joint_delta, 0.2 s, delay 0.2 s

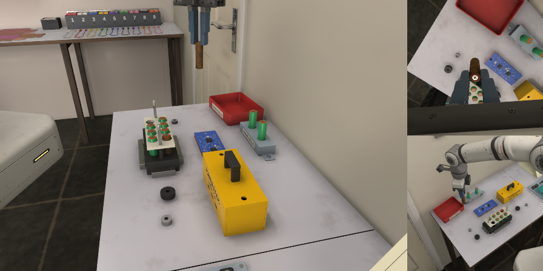R joints -45 25 92 0 63 -24, 447 388 1046, -1 -1 -100, 93 -36 0, 17. Torso joints 493. Base. Camera 605 -312 1182, -18 86 -49, 98 20 -1

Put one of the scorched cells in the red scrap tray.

R488637380501480512483 B500500500
